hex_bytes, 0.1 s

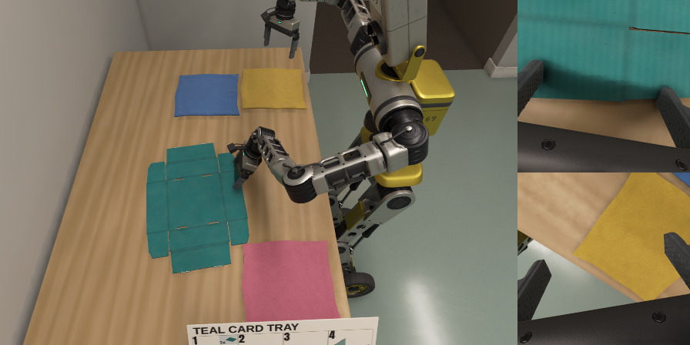R 75 846 1241, -11 99 -13, -75 0 66, 110. L -82 1111 862, -47 88 -3, -3 1 100, 110. Base. Camera 1128, 0 79 61, 100 0 0

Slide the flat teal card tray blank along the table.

80080080080080080000076B85D7BD7FD7C27FF005800800800
